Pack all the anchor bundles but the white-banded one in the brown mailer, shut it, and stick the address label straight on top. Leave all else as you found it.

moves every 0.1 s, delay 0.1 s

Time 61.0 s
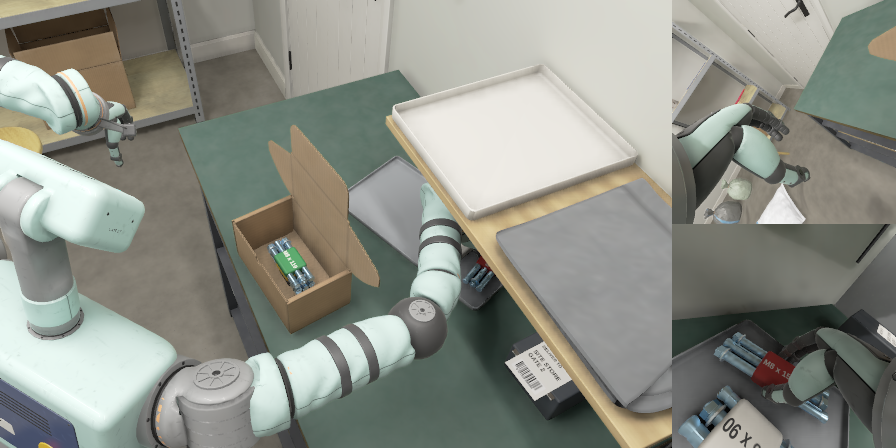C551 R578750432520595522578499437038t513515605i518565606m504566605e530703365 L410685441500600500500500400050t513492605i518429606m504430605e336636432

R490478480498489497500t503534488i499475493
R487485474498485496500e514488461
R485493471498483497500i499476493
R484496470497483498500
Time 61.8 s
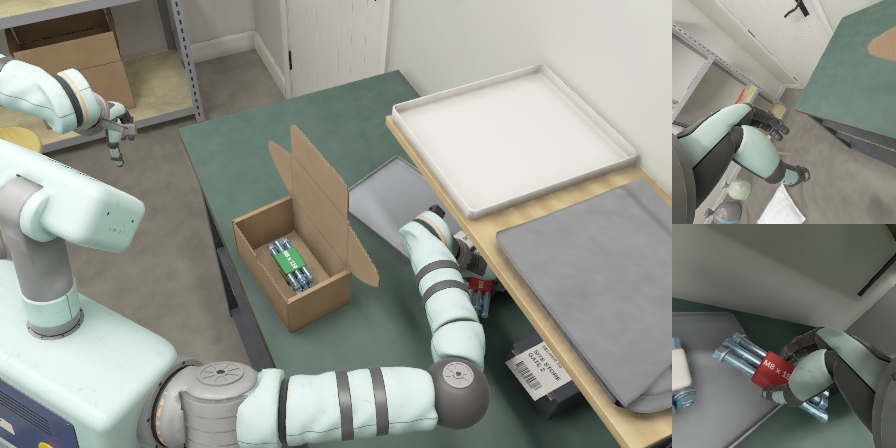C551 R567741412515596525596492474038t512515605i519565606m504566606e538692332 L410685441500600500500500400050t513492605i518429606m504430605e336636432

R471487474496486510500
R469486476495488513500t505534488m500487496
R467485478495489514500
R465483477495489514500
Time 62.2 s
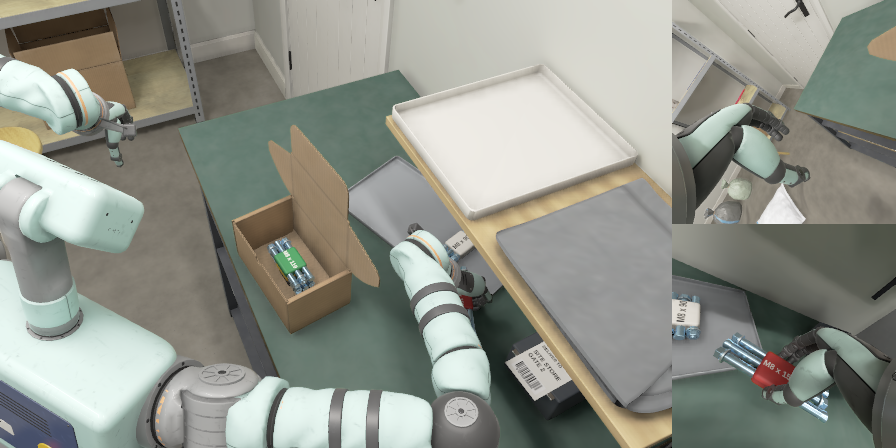C551 R554737400496598520600505495038t512515605i519565606m504566606e536683317 L410685441500600500500500400050t513492605i518429606m504430605e336636432

R463481475494490515500
R460481474494490514500
R458480474495490513500
R457480475495490512500
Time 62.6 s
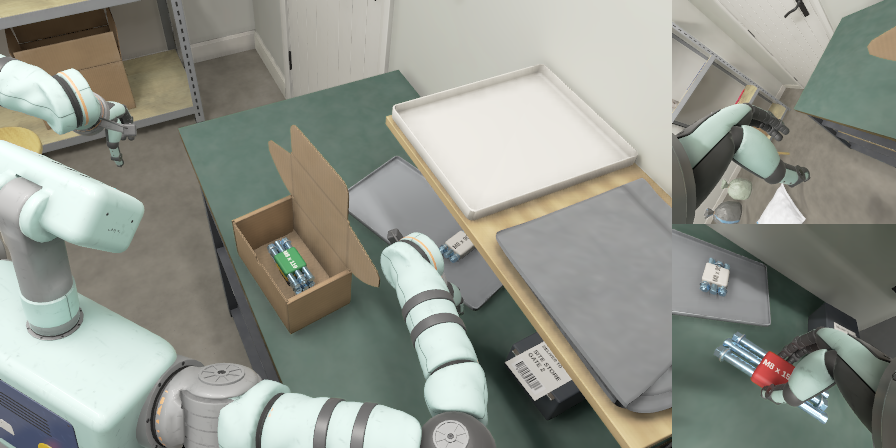C551 R538730388474596509596526510038t513515605i519565606m504565605e532674307 L410685441500600500500500400050t513492605i518429606m504430605e336636432

R456479479496490511500
R454478486497489510500
R452477494498488509500
R453477506499488507500
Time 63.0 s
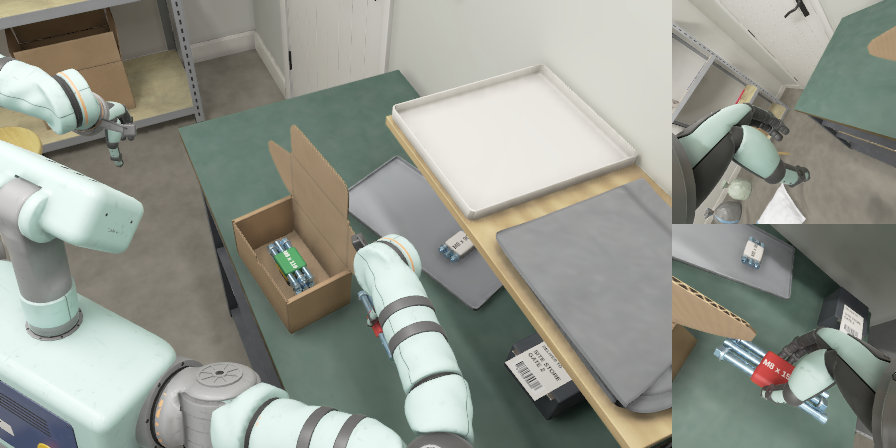C551 R518722379458591499588541522038t513515605i519565606m504565605e527668300 L410685441500600500500500400050t513492605i518429606m504430605e336636432

R455477518500487506500
R459480529501488504500e523517552
R463483537503490501500
R466487541506492497500
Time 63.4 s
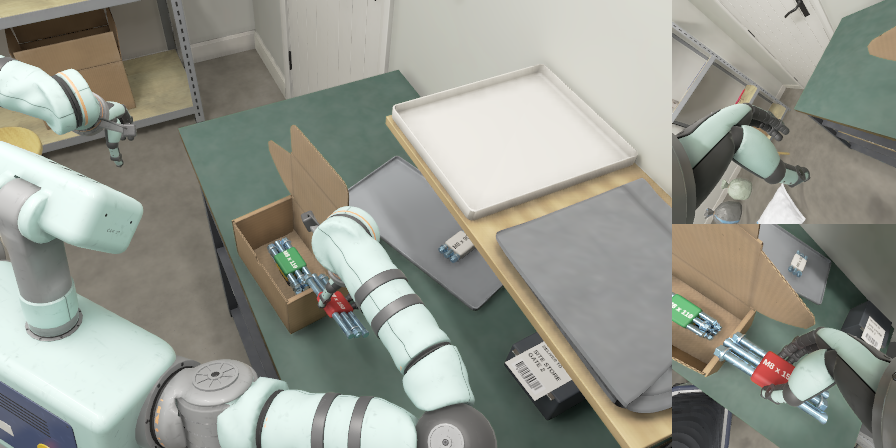C551 R499713385452587490580548538038t513515605i519565606m504565605e533673313 L410685441500600500500500400050t513492605i518429606m504430605e336636432

R469492543509494494500
R474498542512496492500
R479503541514499490500
R484507537514501489500
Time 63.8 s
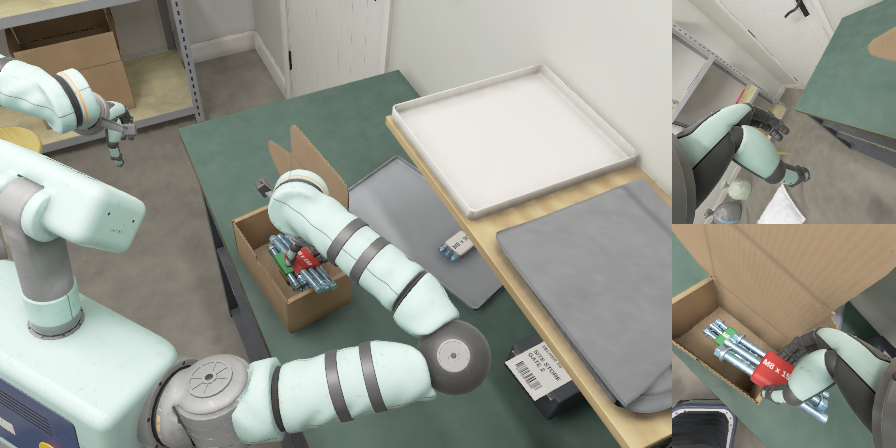C551 R486711404461592496579535551038t513515605i519565606m504565605e535676341 L410685441500600500500500400050t513492605i518429606m504430605e336636432

R487509532514502488500e493512539
R490509525514502489500
R492509520512502491500
R495506513508501494500
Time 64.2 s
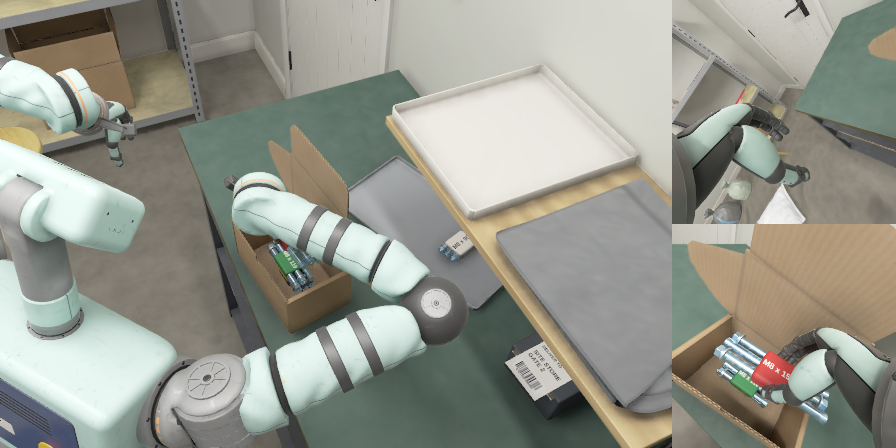C551 R480715418476596514583513554038t514515605i519565606m504565605e531679358 L410685441500600500500500400050t513492605i518429606m504430605e336636432

R497502507505501496500
R498500503503500498500
R499499500
hold
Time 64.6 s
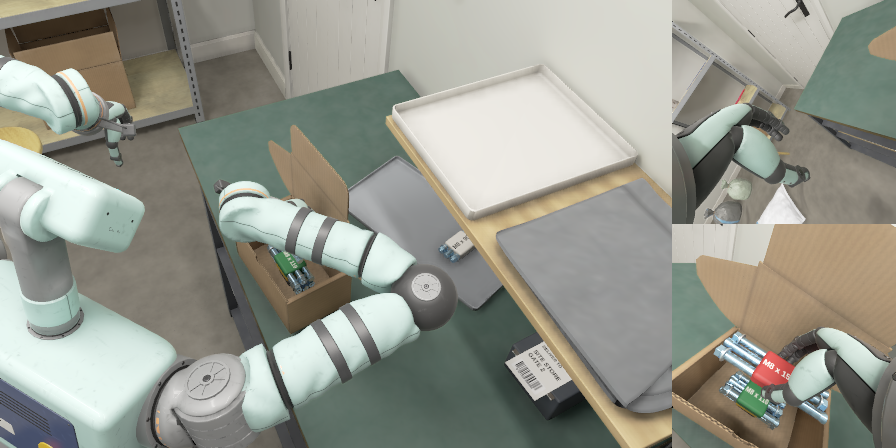C551 R479718424484596525585500553038t513515605i519565606m504565605e529681363 L410685441500600500500500400050t513492605i518429606m504430605e336636432

hold
hold
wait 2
R500498498
hold
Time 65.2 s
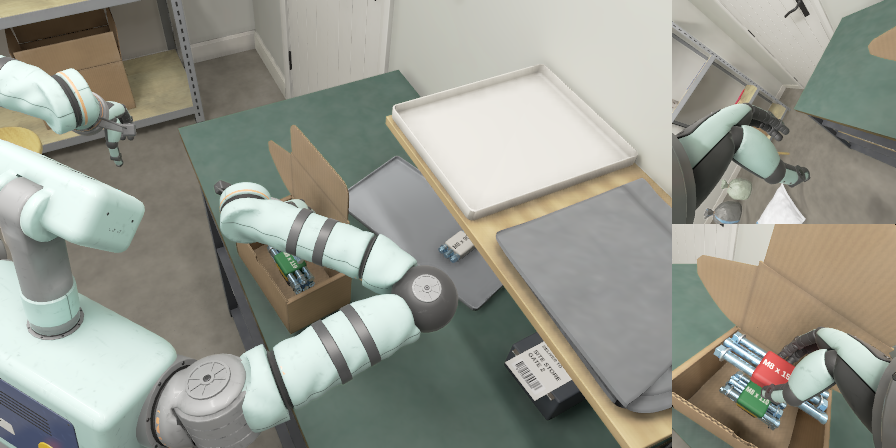C551 R479718424484595525584500554038t513515605i519565606m504565605e530681363 L410685441500600500500500400050t513492605i518429606m504430605e336636432

hold
hold
R501506498
R502516497
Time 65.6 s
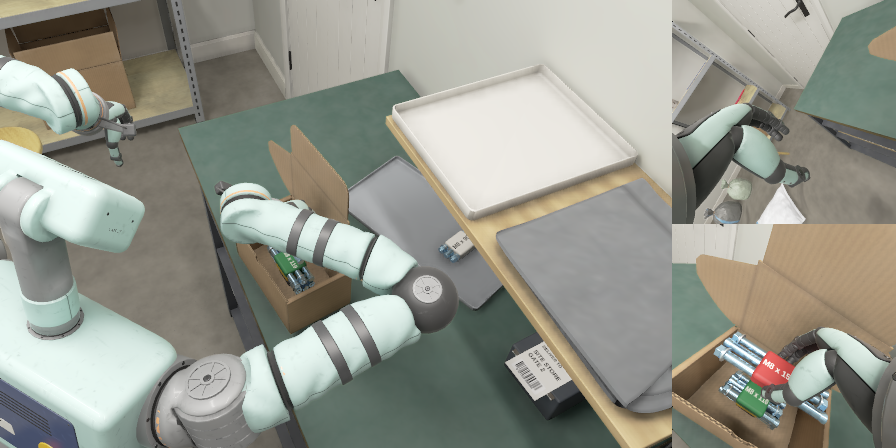C551 R479718424484595525584500554038t513515605i519565606m504565605e530681363 L410685441500600500500500400050t513492605i518429606m504430605e336636432

R501526498
R500532498e502531501
R500530498e501530500
R499524499
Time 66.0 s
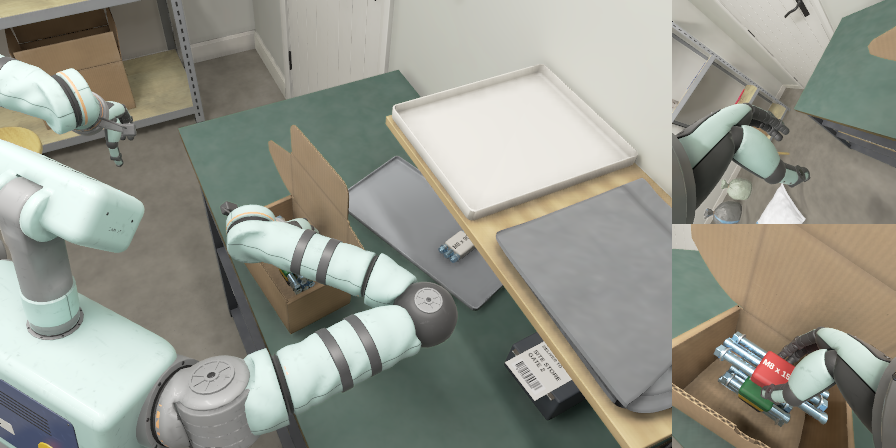C551 R480731423484595525584500554038t513515605i519565606m504565605e531691363 L410685441500600500500500400050t513492605i518429606m504430605e336636432

R499515499
R499508499
hold
hold
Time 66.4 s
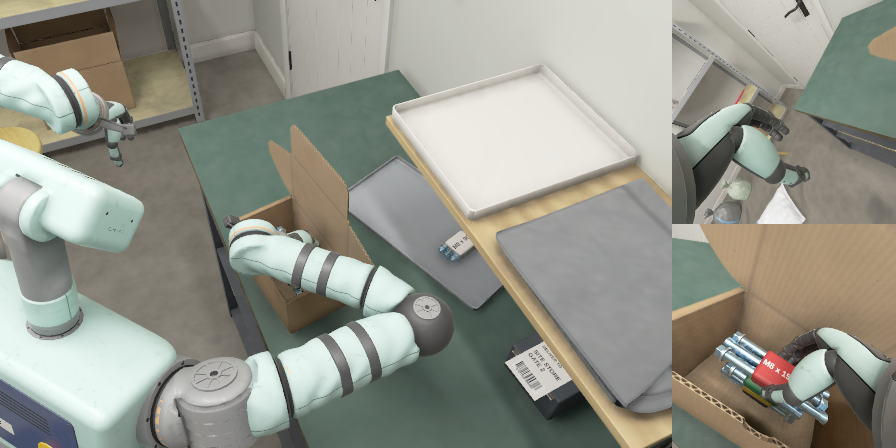C551 R480738424484595525584500554038t514514605i519564606m504565605e531697363 L410685441500600500500500400050t513492605i518429606m504430605e336636432

hold
Rt503527492i498482495m500491498
Rt501510498i499494499m500497499
R499498499t500499500i500501500m500501500
Rt500499500i501501500
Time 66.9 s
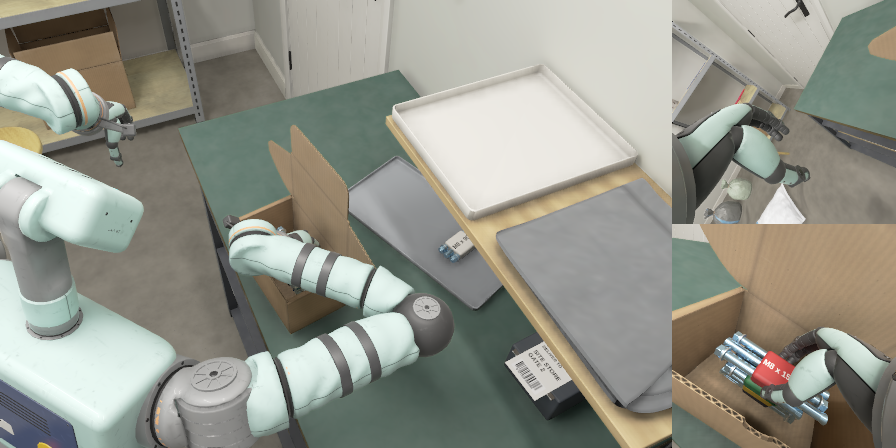C551 R480738423484595525584500554039t514514605i518565605m504565605e531697363 L410685441500600500500500400050t513492605i518429606m504430605e336636432

Rt500499500i501502500m500502500
Rt500499500i501502500m500502500
Rt500494500i500505500m500506500
Ri499505500
R499497499t499497500i499502500m499503500
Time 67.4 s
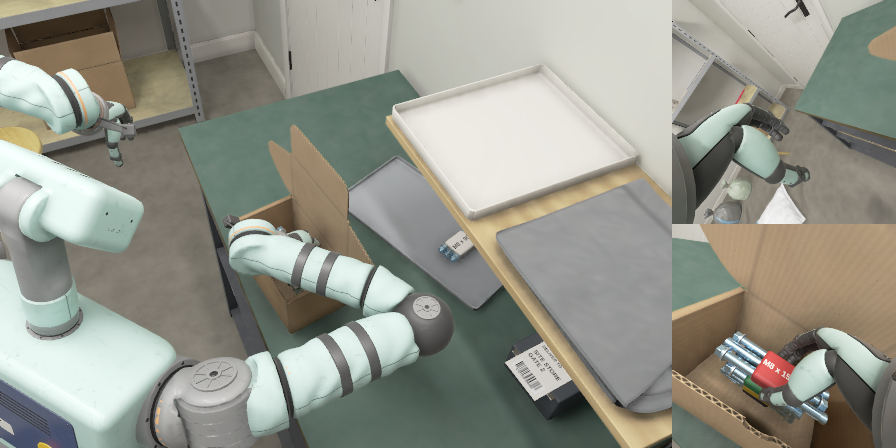C551 R480738423484595525584500554044t513511605i519568605m504568605e531697363 L410685441500600500500500400050t513492605i518429606m504430605e336636432

R499489499t499500500m499499500
R499479499i500499500
R499467498t500501500
R499459496
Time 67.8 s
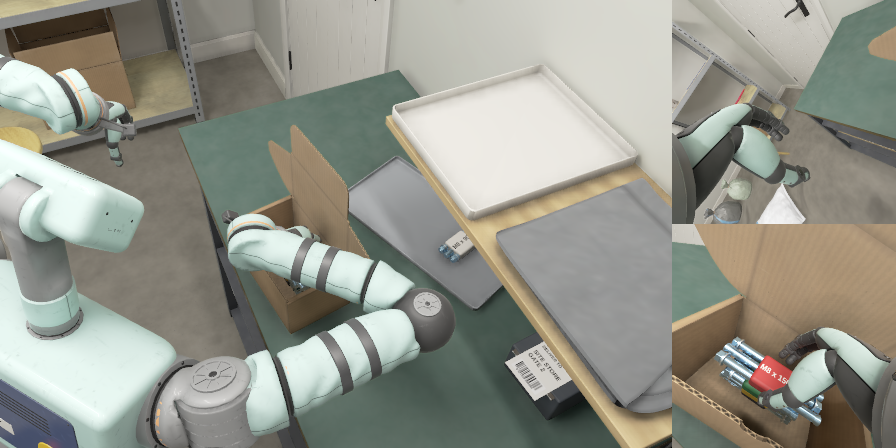C551 R479733423484595525584500554051t513507605i518571605m503571605e531694363 L410685441500600500500500400050t513492605i518429606m504430605e336636432

R498459491498500502500t500501500
R497464487497500504500
R498474488498500504500e502487490
R499484492499499503500e501495493
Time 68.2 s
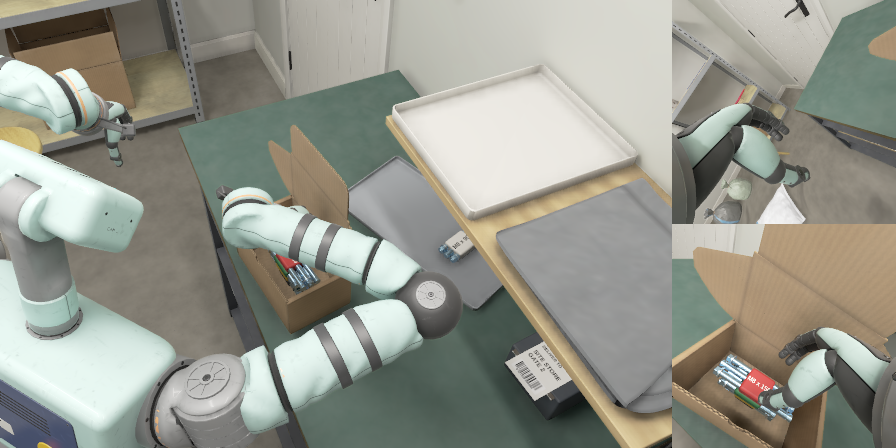C551 R479717420481595523584504553050t513508605i518571605m503571605e531679360 L410685441500600500500500400050t513492605i518429606m504430605e336636432

R499493496e501497496
hold
hold
hold
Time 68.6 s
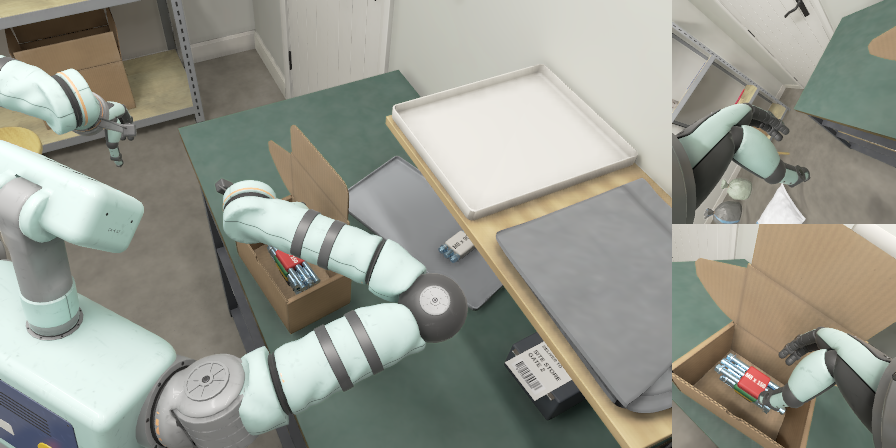C551 R479713418478595522584507554050t513508605i518571605m503571605e531677357 L410685441500600500500500400050t513492605i518429606m504430605e336636432

B497500496
B487501483
B474503466
B462505452
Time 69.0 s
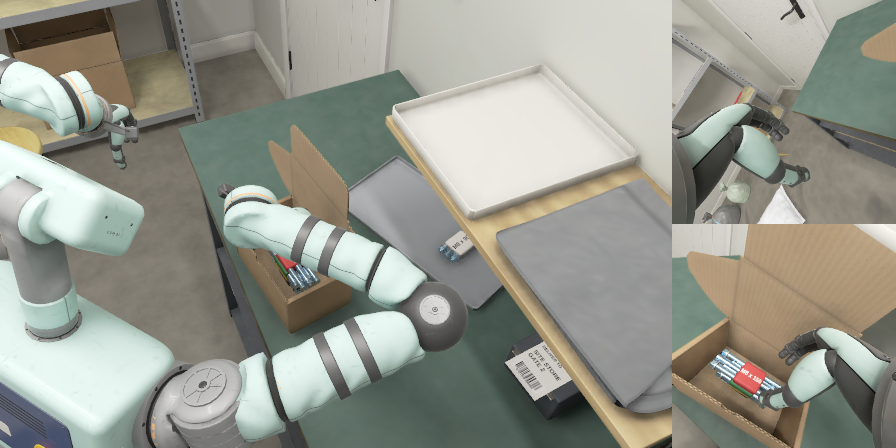C551 R480713415479595522585507552050t513508605i518571605m503571605e531677352 L411685440500600499497499400050t513492605i518429606m504430605e337636431

R496495493 B454506442
R497496496500500500500 B451507438
B452507439
R500501504 B458506445
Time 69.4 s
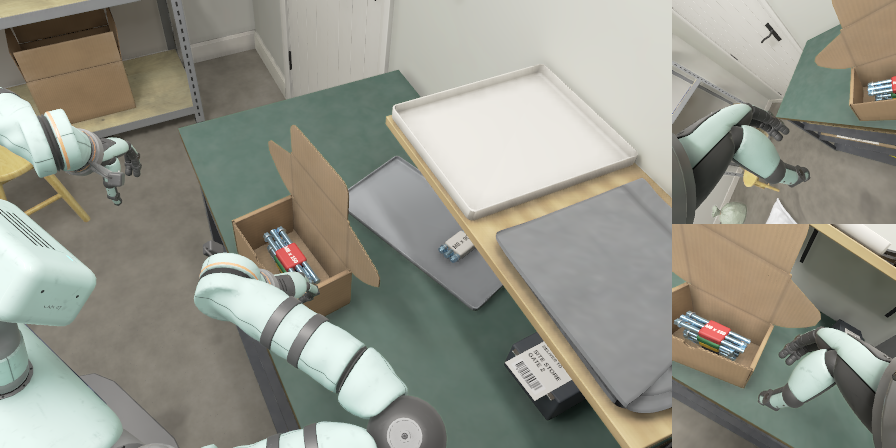C551 R479712379483595526593507535050t513508605i518571605m503571605e519677314 L416684416500600500478501402050t513492605i518429606m504430605e341636425

B467504457
B480502473
B492501489
hold
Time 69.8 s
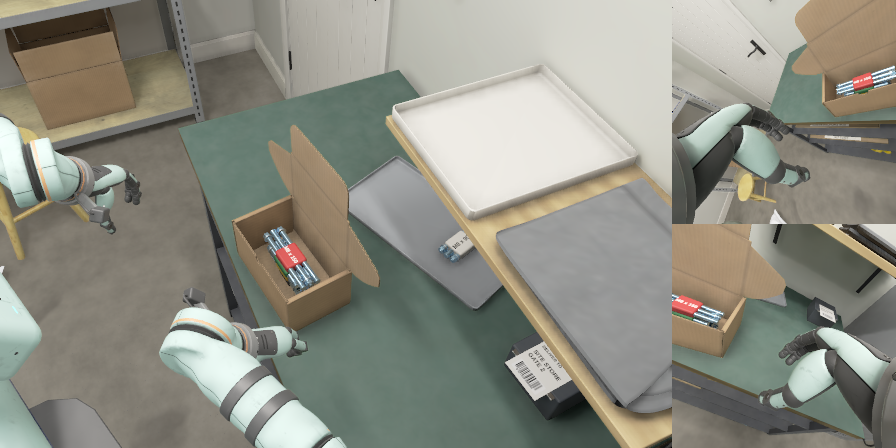C551 R475712360486595528597507524050t513508605i518571605m503571605e507678287 L418685404500600500467500406050t513492605i518429606m504430605e346636420

hold
hold
hold
hold
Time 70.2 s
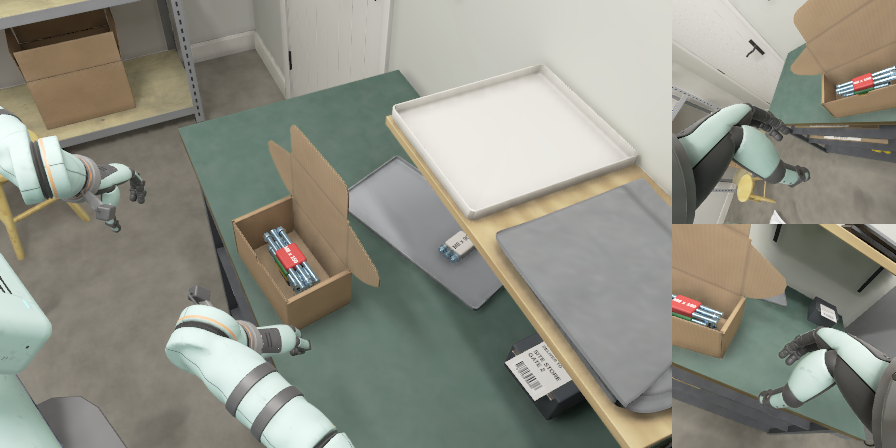C551 R476713361486595527597507524050t513508605i518571605m503571605e506677286 L419685405500600500467500406050t513492605i518429606m504430605e345636420

hold
hold
R501498501t500499500i500501500m500501500 L502499501t500501500i500499500m500498501
R503494505502499500500t500495500i500504500m500505500 L508497502500503500500t500504500i500495500m500495501
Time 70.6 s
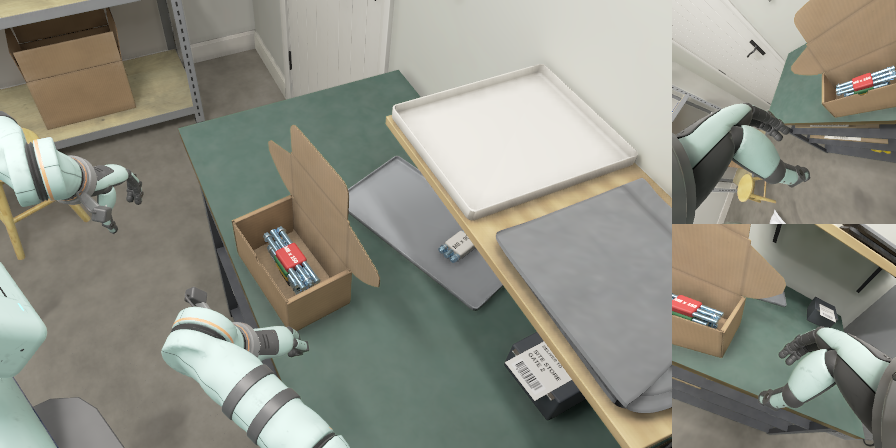C551 R476713361486595527597507524050t513508605i518571605m503571605e506677286 L418685405500600500467500406050t513492605i518429606m504430605e345636420

R507489509505498500500 L517494504500507500500m500495500
R511485514507497500500 L530491507500512500500
R515481519508497499500 L540489510500515500500
R518480522510496499500 L545489513500517499500
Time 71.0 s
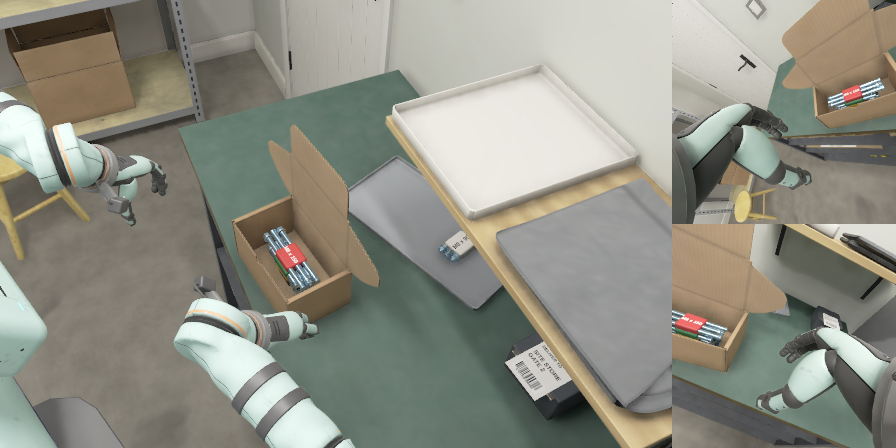C551 R479709365485593533596506527058t513504605i518574605m503575605e507679286 L426683407500600500457499410058t513495605i518425606m504425605e350638422

R519479525511495500500 L546489514500518499500t500501500
R520479526512495500500e502523508 L546488513501518499500
R521481527513495499500 L547488512501518498500
R522485529514495499500 L547489511500518498500
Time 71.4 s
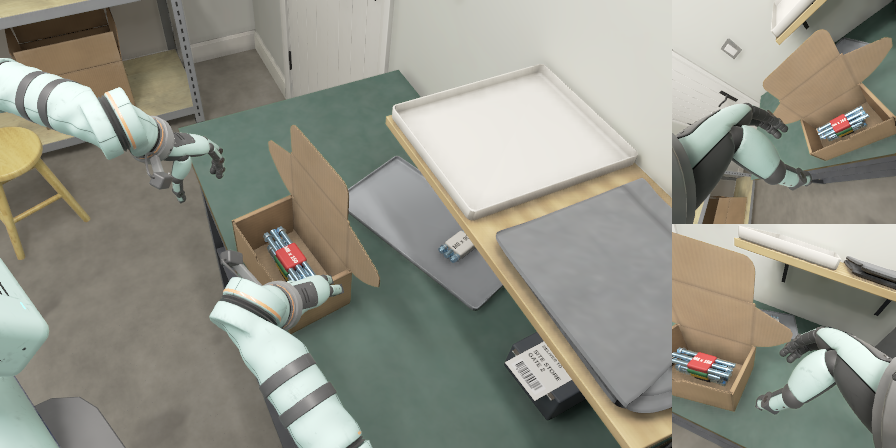C551 R489699379482586547594501535059t513503605i518574605m503575605e508686287 L450678414499600500433499426059t513496605i518425606m504425605e363643425

R523489530514495499500 L548490510500518499500
R524495531514495499500 L548492508500518499500
R523501531514495499500 L548493505501518499500
R518505529512496500500 L549494503501519499500
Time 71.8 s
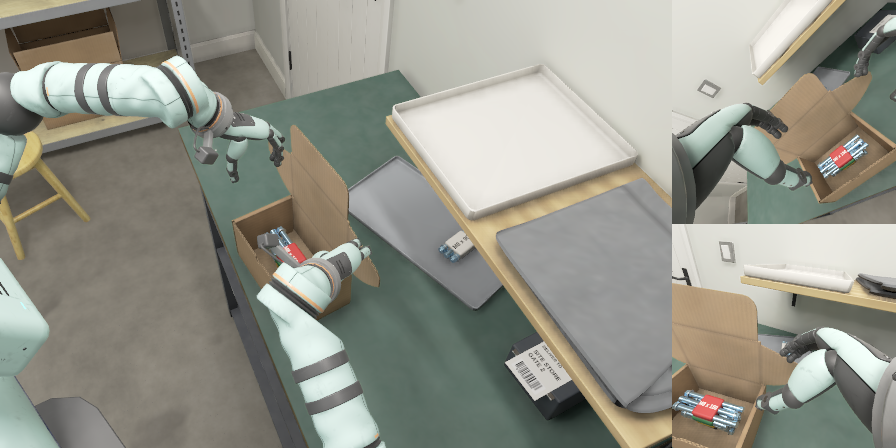C551 R500695393477575562590493542059t513503605i518574605m503575605e508698292 L471674419499600499415498447059t513497605i518425606m504424605e380650425

R513507527510496500500 L549495502500518498500
R507509525508497499500 L547498502500517498500
R502510522506499499500 L541503501501516499500
R498511518 L519514497501510499500
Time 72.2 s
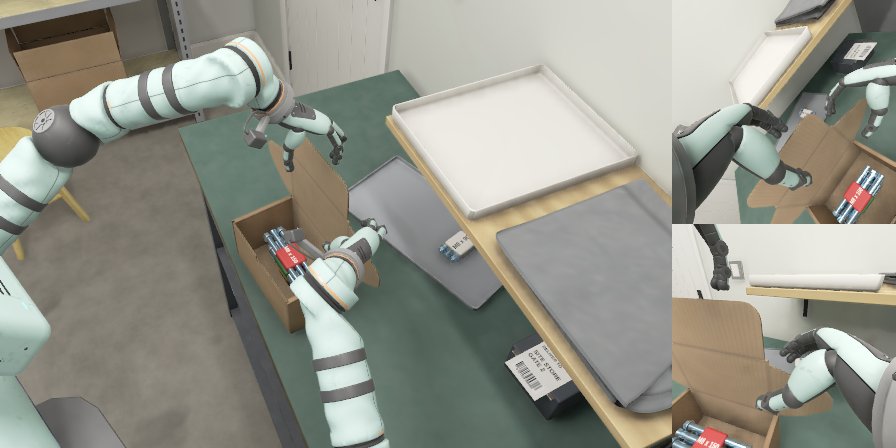C551 R505698404474567569588487546059t513503605i518574605m503575605e505707298 L491673421499600499405499469059t513497605i518425606m504424605e400657416

R495510514 L496521492
R492507512 L480514489500501498500
R494505508 L473505487
R497502503 L473502485500500500500
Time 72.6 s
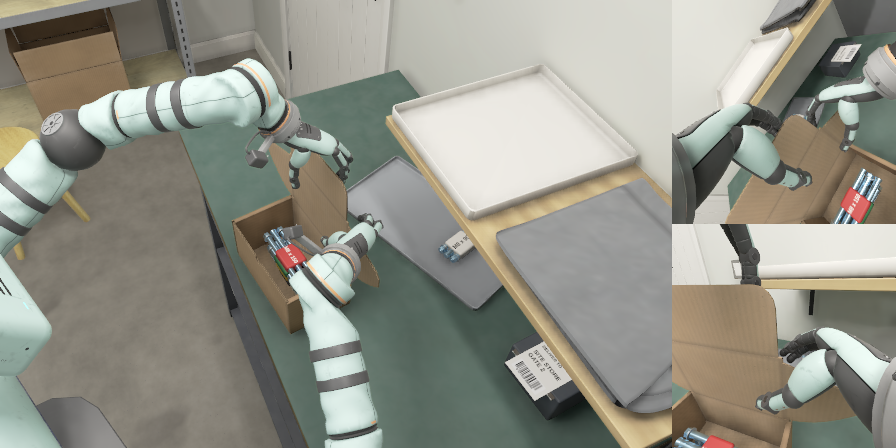C551 R504704412474566571588486545059t513503605i518574605m503575605e503711303 L492680417500600500402500478059t513497605i518424606m504424605e400661419

L475503484i500501500
L476505484e482496511
L475507485i500502500
L476510486
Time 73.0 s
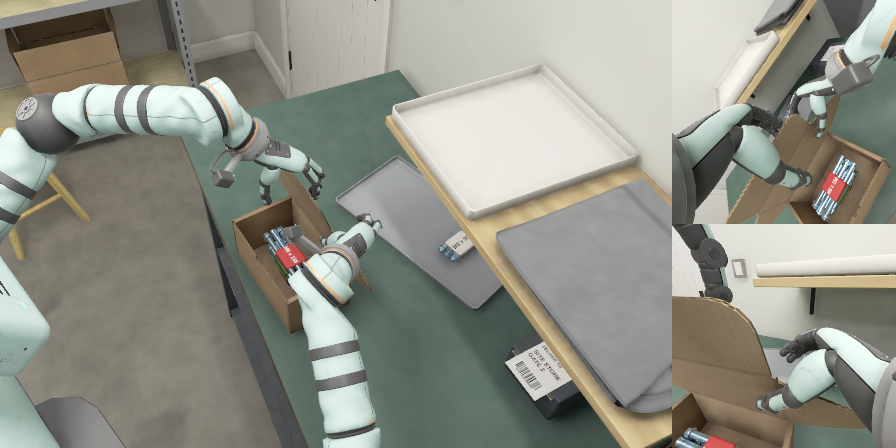C551 R504704412474566571588486545059t513503605i518574605m503575605e503712304 L481683411501600501402501478060t513497605i518424605m504424605e390659426

L478515487
R499499500 L482519489i500503500
R500500500t501503500 L487524492
R501501501t501504500 L493527495
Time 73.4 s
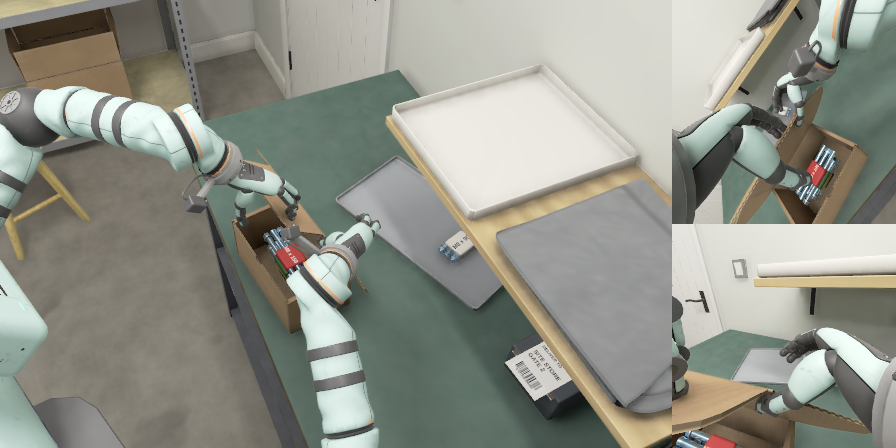C551 R503705412474565571588486545062t512501604i518574605m503575605e503712304 L472690405501600501402501478060t513497605i517424605m504424605e383660430

R502502501t501504500 L498529499i501503500
R502503501t501504500 L504527503i501502500
L508523505i501500500
Rt499504500 L508517506i500498500m499500501
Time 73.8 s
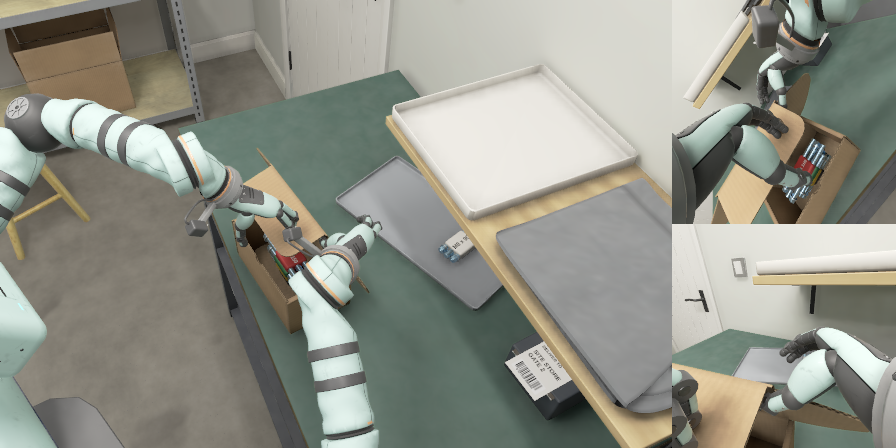C551 R504706412474566571588486545059t514503604i518574605m503575605e503713304 L472702405500600500402501478058t513497605i518427605m504425605e382665433

R500498499 L506510505
R502493494 L500495503
R505485487500499501500t499499500 L495481504
R509477480 L492471512m500498501
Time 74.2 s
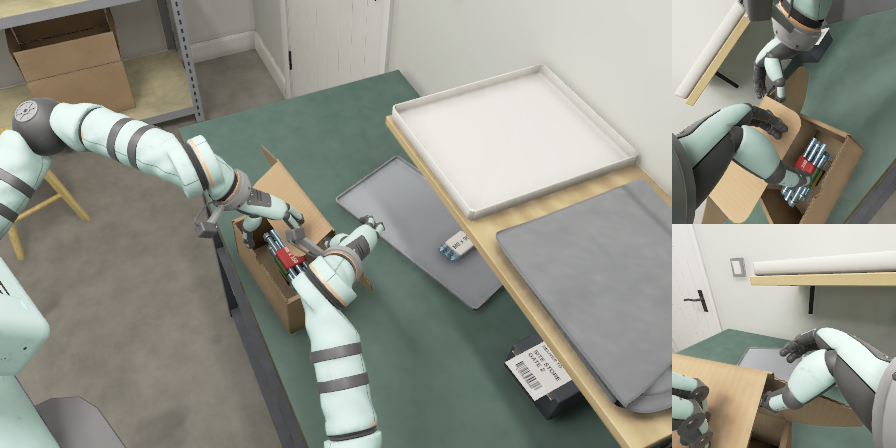C551 R505705412474566571588486545057t513506604i518574605m503575605e503712303 L474704407500600500402500478058t513497605i518425605m503426605e383667433

R512474476499501499500t500498500 L492467523m500498500
R515478479497503495500 L492467532500499499500
R517484486496504491500 L492470538500498497500
R515490492496504488500 L490479544501496492500
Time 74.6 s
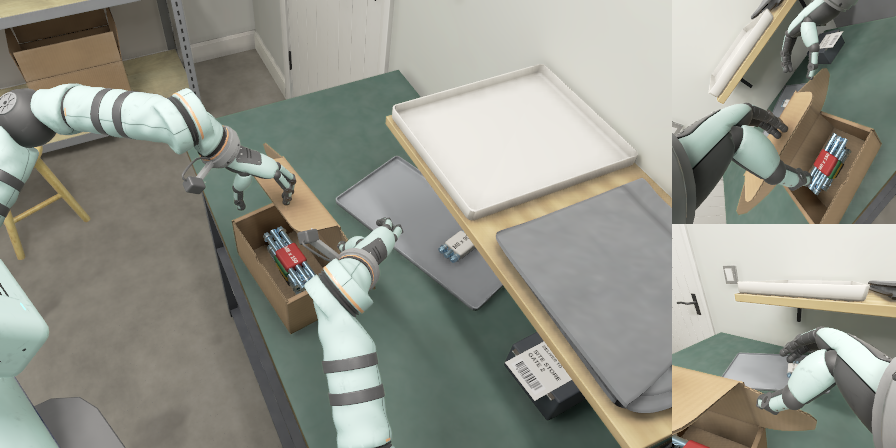C551 R512695402479568570588483544058t513504604i518574605m503575605e506706296 L470689418501600500403501477059t513497605i518425605m503424605e378663434

R514494495496505487500 L488487548501494487500m500501500
R513495496497505487500 L487492549501493484500
R513496497497505487500 L487495548502492483500
R513497496496505487500 L492499546502492483500
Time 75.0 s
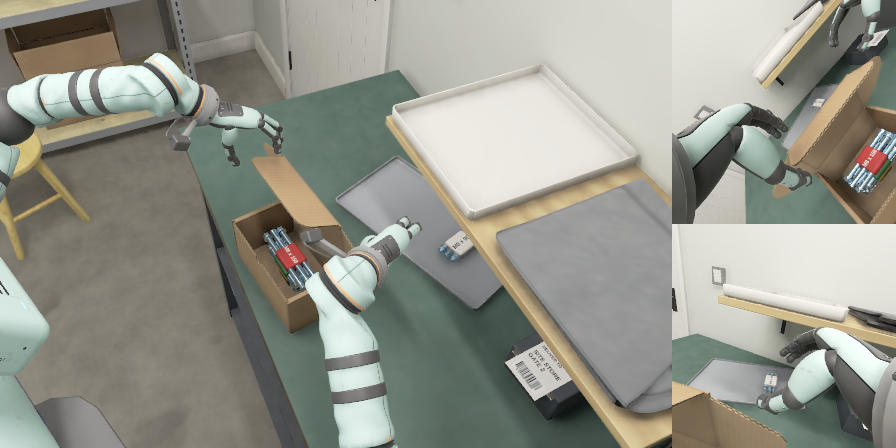C551 R520693400497574567587468539058t513504604i518574605m503575605e507703295 L466684440521598503407521469059t513497605i518425605m503425605e366667439

R512499496496505487500 L498502544501493483500
R511501497496506486500 L504507543501492484500e489517505
R510503497496506485500 L510512542502492484500
R508504497496506485500 L516516540502492483500
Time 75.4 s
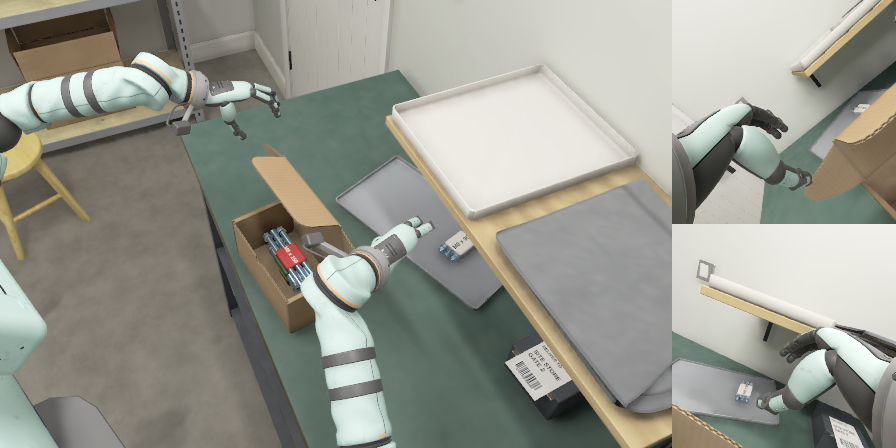C551 R526693399519576562581452534058t513504604i518574605m503575605e506702296 L466686461544589509420544459059t513497605i518425605m503425605e356675442

R508506498496506485500 L520520538502492483500
R508504498497505486500 L520519534501493484500
R506504498497504488500 L518516529501494486500
R503502498498503492500 L512511519501495491500
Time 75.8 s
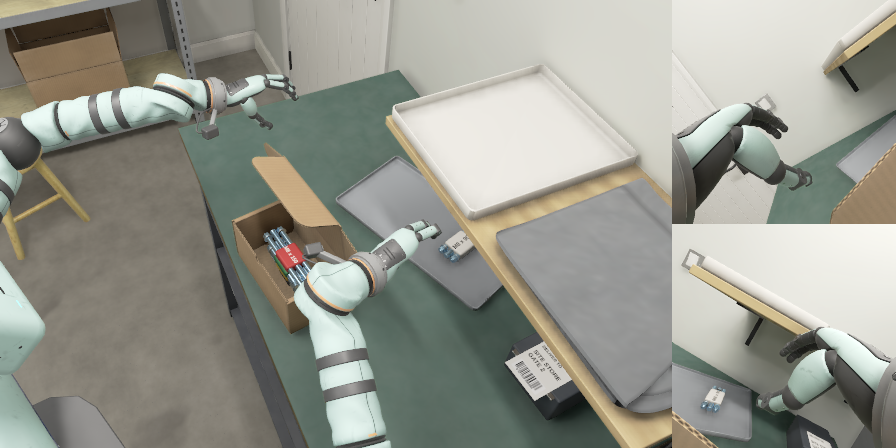C551 R531696398541573555571437531058t513504604i518574605m503575605e506704296 L475694478563576517438562453059t513497605i518425605m503425605e360686443

R501501498499502495500 L507506510501497494500
R500499498 L503501503
hold
hold
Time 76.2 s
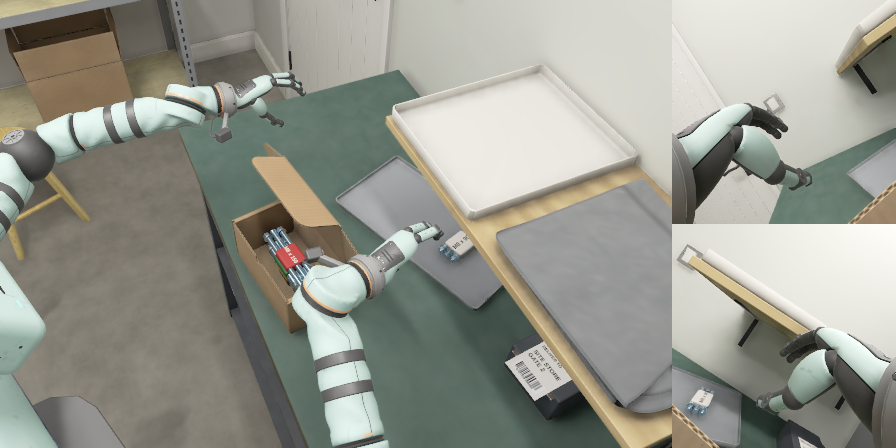C551 R532697398547571553568433530058t513504604i518574605m503575605e506705297 L477697483568571520444567451059t513497605i518425605m503425605e364693443

hold
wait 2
L500499497
hold
hold
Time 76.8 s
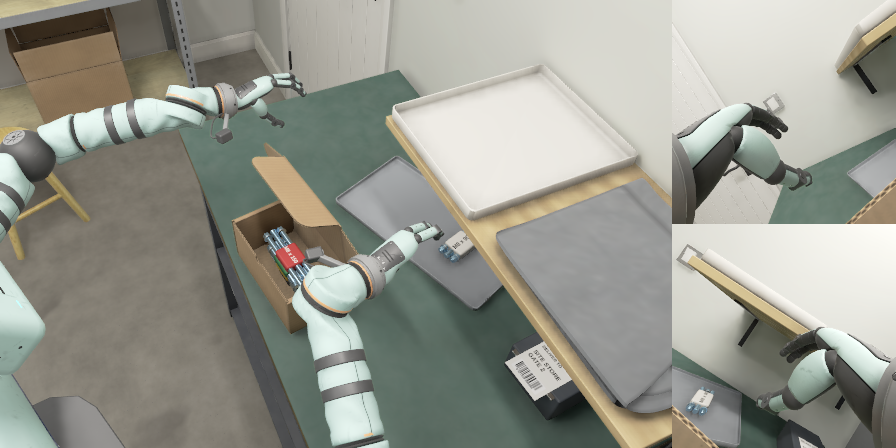C551 R532697398547571553568433530058t513504604i518574605m503575605e506705297 L478697482568571520444567451059t513497605i518425605m503425605e364693443

hold
R498508498 L498507497
R496518497500501500500 L496518496
R493523496 L495523495
R490523496 L493522493
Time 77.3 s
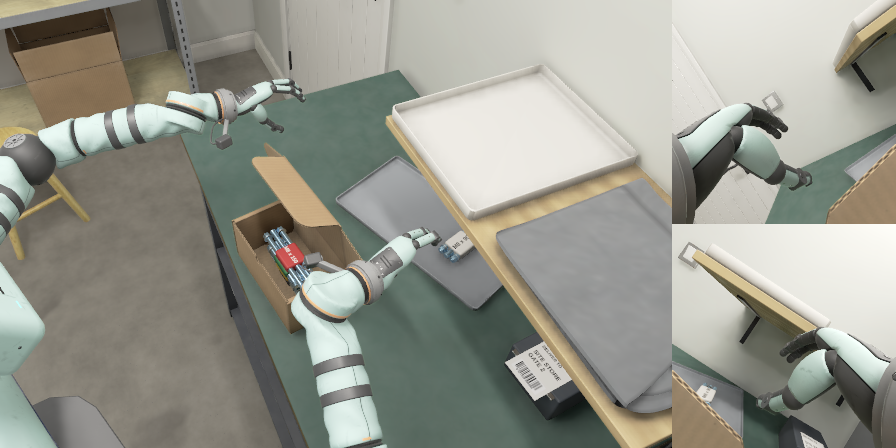C551 R531701397547571553568433529058t513504604i518574605m503575605e505708296 L477701482568571520444567451059t513497605i518425605m503425605e363697443

R487514495e501509498 L490514490e491511502
R484503494 L488504487
R483499494 L487500486
R482499493t500499500 L487499486
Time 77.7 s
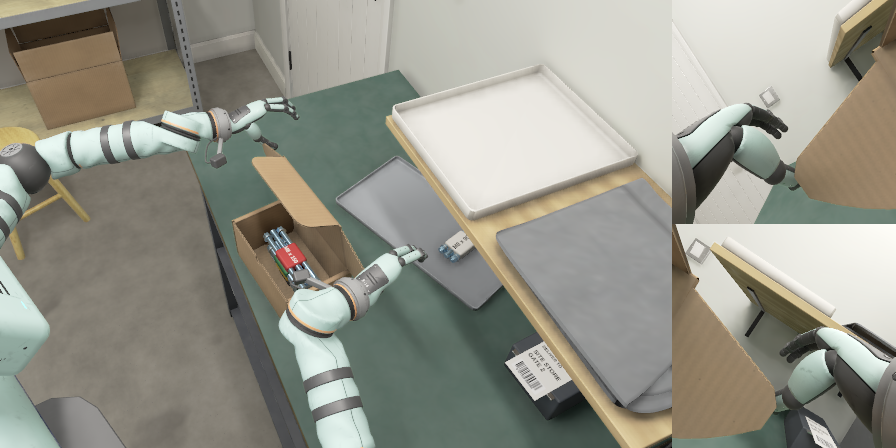C551 R526708395547571553568433529058t513504604i518574605m503575605e505713294 L473708478568571520444567451059t512497605i518425605m503425605e358702444

R481501492 L485501485t502500500
R479502493 L485501482
R473501496 L484500477
R469499499e495508514 L485499473
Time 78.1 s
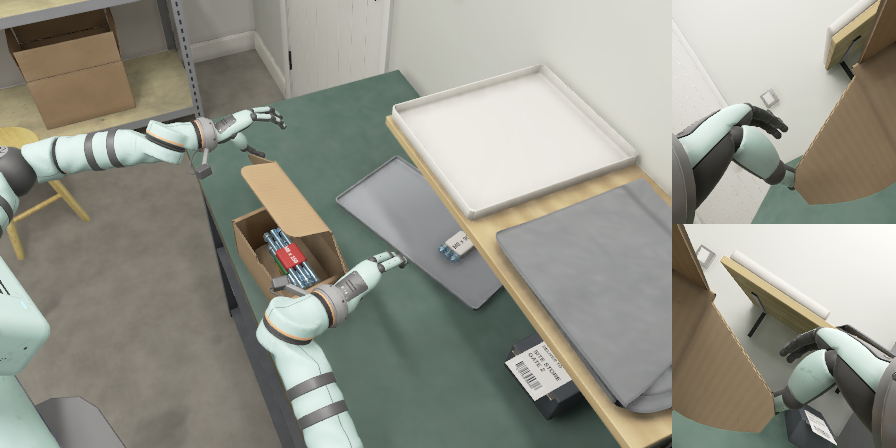C551 R519709393547571553568433529058t512504604i518574605m503575605e504716294 L468709473568571520444567451058t512496605i518425605m503425605e351704444

R467497503t501498501 L488498470t502501500
R468497508 L492497468
R472499513 L498499468
R478499514500499501500t501499500 L503499472499501501500t501502499
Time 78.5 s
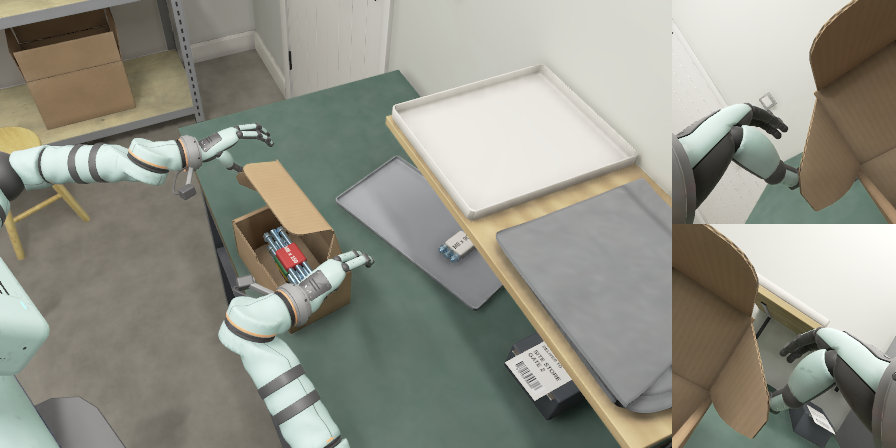C551 R504709394547571553568433529059t512503605i518574605m503575605e501721302 L462709459568571520444567451058t513496605i518425605m503425605e346707443

R492499508499496504500e500495506 L505500488497504503500
R507499500499493508500 L505500505493508504500
R518499494500490511500t502500499 L504500516491511506500
R523500491500488512500 L504500521490513507500t501501500
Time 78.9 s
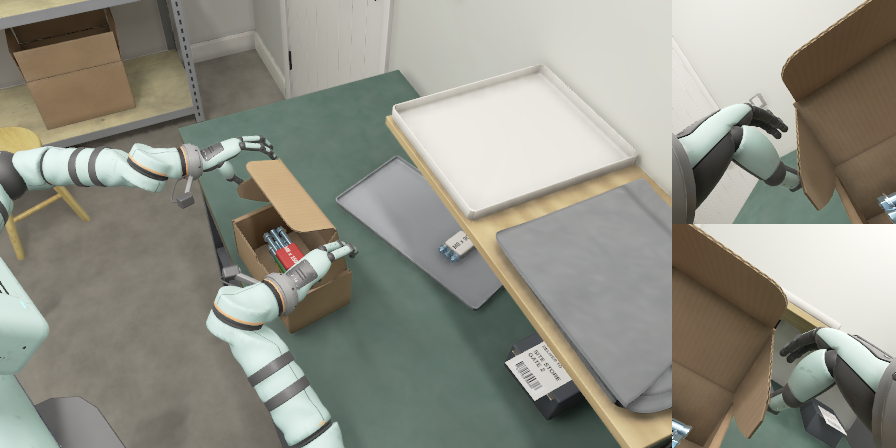C551 R499709398539574554570438534060t512502605i518574605m503575605e500720306 L464710454566574512439562451059t513497604i518425605m503425605e348705444

R522499492500487512500 L505498521489512506500
R519499495500487512500 L505497520489511506500
R515498501499488512500t499500500 L507496514490511506500t500500501
R511497506499488513500 L511496505490512506500t499499501
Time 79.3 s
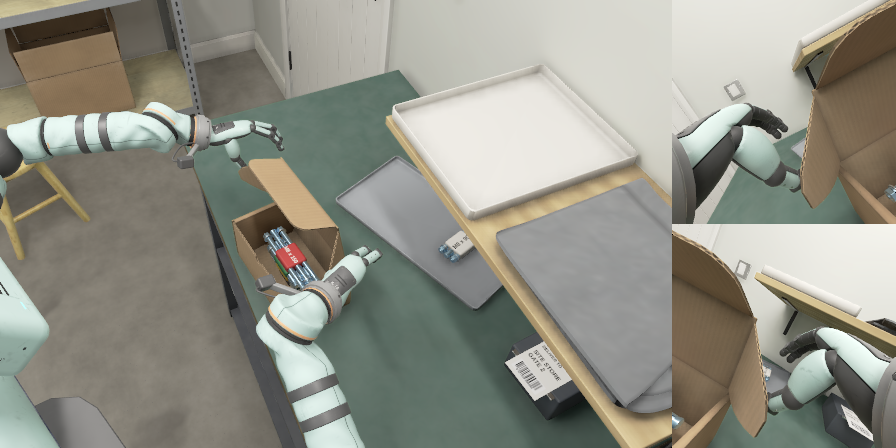C551 R508710396514580559573451549059t514503604i518574605m503575605e505715292 L466711463558580487425548455060t514498604i518425605m503425605e350691444

R508498509500487513500 L513498500489513506500
R507498510500487512500 L513498498489513506500t499499500
R506498510500488511500 L512498498490512506500
R504498508500490510500 L510498498491510505500
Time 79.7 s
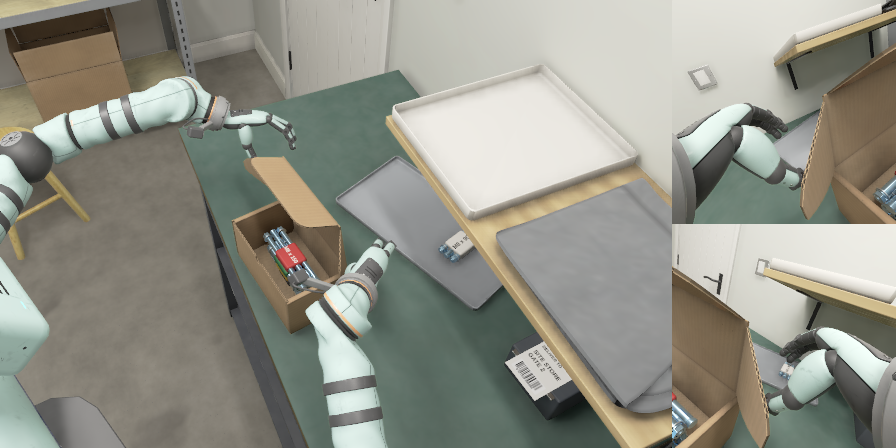C551 R512710400486581557570467564059t513503604i518574605m503575605e506711291 L472710464546581463413533464059t513497605i518425605m503425605e364695444

R503498505500493507500 L507498498494507503500
R501497503500496504500 L504498498497504502500
R499498501500498502500 L501498498498502501500
hold
